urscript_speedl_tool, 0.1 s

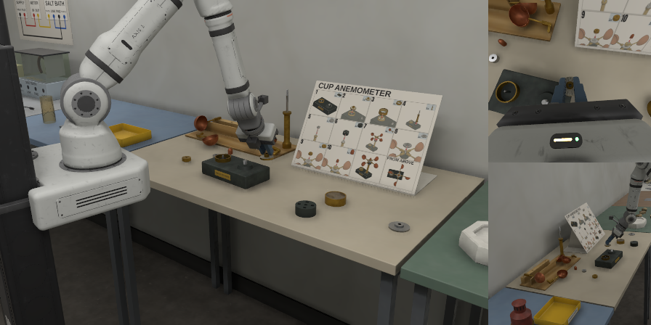R 59 496 1463, 31 76 57, 89 -3 -45, 15. Base. Camera 594, -1 34 94, 100 2 0

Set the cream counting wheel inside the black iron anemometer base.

speedl(in_tool([0.002, -0.270, -0.045, 0.47, 0.03, -0.55]), a=5)
rq_move(255)
set_base([0.000, 0.000, 0.00])
